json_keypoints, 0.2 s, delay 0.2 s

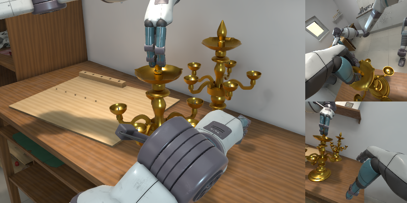R 602 -497 277, 29 43 -86, 88 23 41, 119, tips 21 -14 152, 30 130 154, 6 130 155. L 691 -169 370, -1 -3 -100, 60 80 -3, 23, tips 23 -36 153, 34 -78 155, 9 -80 155. Base. Camera 236 -939 664, 45 79 -42, 86 -50 -3
{"right": {"points": [568.1, -548.6, 379.7, 541.1, -513.4, 248.3, 663.7, -481.1, 305.3], "thumb": [21.3, -13.6, 151.9], "index": [29.9, 129.6, 153.6], "middle": [5.7, 130.3, 154.5]}, "left": {"points": [691.4, -165.6, 490.1, 703.2, -152.1, 369.6, 677.8, -186.3, 370.8], "thumb": [23.1, -36.0, 153.4], "index": [34.1, -78.2, 154.9], "middle": [9.4, -79.9, 154.6]}, "base": [0.0, 0.0, 0.000]}

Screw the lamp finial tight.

{"right": {"points": [568.1, -549.1, 380.0, 541.4, -513.6, 248.6, 663.9, -481.4, 305.9], "thumb": [21.2, -13.5, 151.9], "index": [30.0, 129.5, 153.6], "middle": [5.7, 130.2, 154.5]}, "left": {"points": [694.6, -168.9, 491.4, 704.8, -164.2, 371.1, 679.4, -175.8, 371.7], "thumb": [21.2, -46.6, 151.1], "index": [32.7, -70.5, 152.8], "middle": [9.1, -74.0, 152.5]}, "base": [0.0, -0.1, 0.000]}
